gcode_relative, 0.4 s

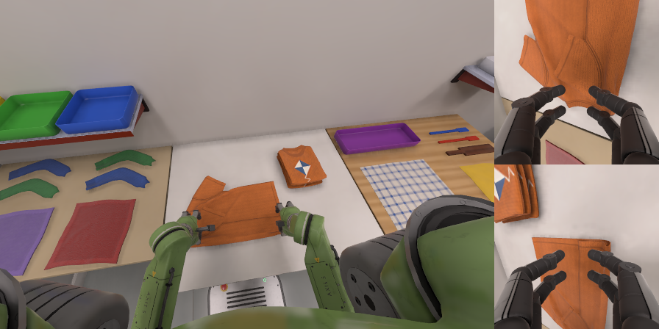R 314 -181 910, 44 0 -90, -90 1 -43, 34, tips 19 -25 147, 18 25 147, -18 25 147, -18 -25 147. L 330 156 910, 43 0 -90, -90 1 -43, 34, tips 18 25 147, 18 -25 147, -18 -25 147, -18 25 147. Base. Head -8 55. Camera 101 -10 1599, 57 -8 -82, -14 -99 0

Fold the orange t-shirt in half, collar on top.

T1 G91 G1 X51.4 Y1.4 Z1.6 A-0.1 B6.8 C0.1 S33.8
T2 G91 G1 X63.2 Y-13.5 Z2.1 A0.1 B7.1 C-0.1 S34.3
